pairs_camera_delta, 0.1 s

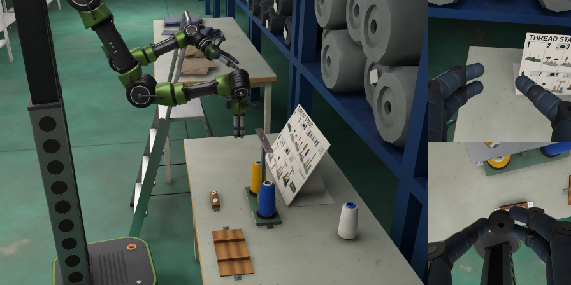R 94 -39 1850, 2 90 44, -1 44 -90, 20, tips 0 -19 145, 12 19 146, -12 18 147. L 93 -348 2167, 83 48 28, 6 43 -90, 36, tips 0 27 146, 12 -26 146, -12 -26 147. Base. Camera 1802, -2 -90 -44

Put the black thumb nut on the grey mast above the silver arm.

R: position x=+39 y=-22 z=-48 rotation rx=-0.3 ry=-6.3 rz=-2.8 grip=-15 thumb thumb_x=+0 thumb_y=+11 thumb_z=-4 index index_x=+0 index_y=-10 index_z=-3 middle middle_x=+0 middle_y=-11 middle_z=-4 | L: position x=+0 y=+0 z=+0 rotation rx=+0.0 ry=+0.0 rz=-0.1 grip=+1 thumb thumb_x=+0 thumb_y=+0 thumb_z=+0 index index_x=+0 index_y=+0 index_z=+0 middle middle_x=+0 middle_y=+0 middle_z=+0 | base forward=+0 left=+0 turn_left=+0.0
